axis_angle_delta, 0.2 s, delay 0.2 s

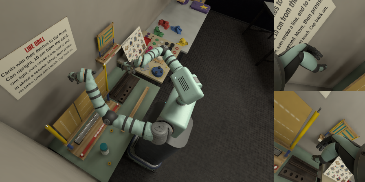R 474 -152 535, 14 6 -99, 98 -13 13, 26, tips 13 20 104, 18 59 105, 3 59 105. L 662 178 633, 18 4 -98, -98 3 -18, 26, tips 13 -20 104, 18 -59 106, 3 -58 106. Base. Camera 92 552 1481, 18 -52 -84, -88 -47 10

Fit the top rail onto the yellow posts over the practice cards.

right position: -0.1 1.5 0.2; rotation: -1.00 0.03 -0.06 0.7; thumb: 0.0 0.0 0.0; index: 0.0 0.0 0.0; middle: 0.0 -0.1 0.0
left position: -0.1 1.6 -0.2; rotation: -1.00 -0.08 0.00 0.8; gripper: 2.6; thumb: 0.0 0.0 0.0; index: 0.0 0.0 0.0; middle: 0.0 0.0 0.0
base: -0.1 0.3 0.1
